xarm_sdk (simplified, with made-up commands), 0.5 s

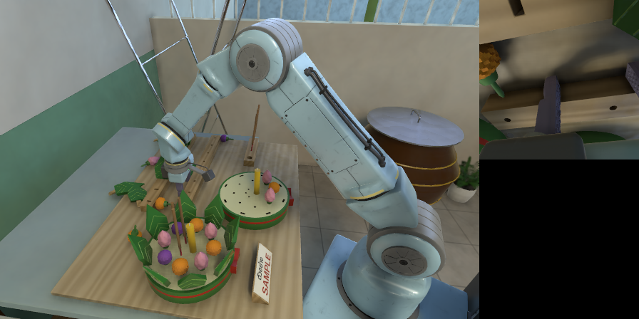R 594 51 28, 1 0 -100, 46 -89 1, 60. Base. Camera 121 448 547, 47 -68 -56, -82 -57 1
arm.set_servo_cartesian([593.7, 50.6, 27.9, 179.6, -0.3, 27.5])
arm.set_gripper_position(711)
base.move(0.0, 0.0, 0.0)

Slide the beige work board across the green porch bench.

arm.set_servo_cartesian([576.3, 41.1, 26.1, 179.7, 0.2, 27.3])
base.move(0.0, -0.1, 0.0)
